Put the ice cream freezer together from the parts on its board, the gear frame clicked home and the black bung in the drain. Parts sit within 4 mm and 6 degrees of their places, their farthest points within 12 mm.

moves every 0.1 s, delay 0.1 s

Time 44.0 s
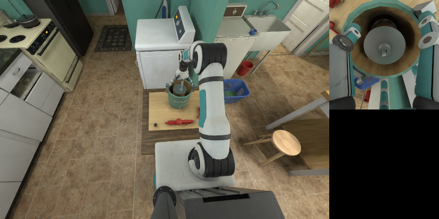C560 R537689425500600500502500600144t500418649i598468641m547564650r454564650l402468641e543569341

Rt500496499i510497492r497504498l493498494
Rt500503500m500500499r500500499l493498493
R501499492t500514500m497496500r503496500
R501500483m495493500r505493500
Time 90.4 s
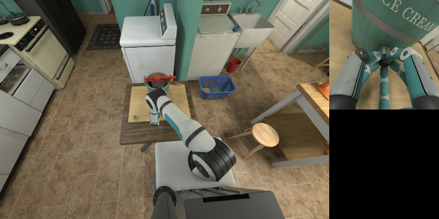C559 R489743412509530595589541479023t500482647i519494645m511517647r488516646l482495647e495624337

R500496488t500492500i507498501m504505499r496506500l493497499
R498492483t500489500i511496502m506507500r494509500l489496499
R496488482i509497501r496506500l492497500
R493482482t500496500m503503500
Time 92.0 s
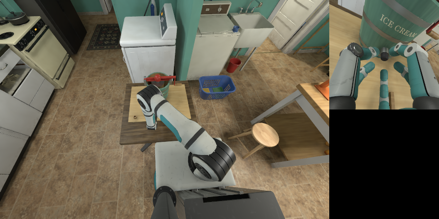C559 R484732399509529595589541479042t500471647i528491646m517524647r483524646l473491646e487612331

done
